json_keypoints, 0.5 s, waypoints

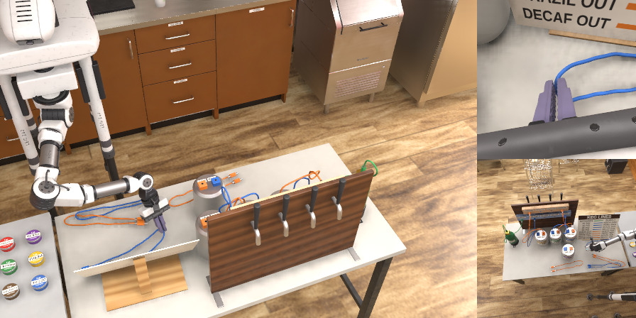R 629 276 795, 42 15 -90, 33 -94 0, 5. Base. Camera 1899 95 2450, -66 26 -71, 36 93 1
{"arm": {"points": [578.4, 258.0, 902.8, 624.5, 287.4, 795.2, 632.9, 263.6, 795.2]}, "base": [0.0, 0.0, 0.000]}

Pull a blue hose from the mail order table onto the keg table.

{"arm": {"points": [576.7, 291.5, 867.8, 620.0, 321.6, 759.3, 628.9, 296.9, 759.1]}, "base": [0.1, -0.1, 0.000]}
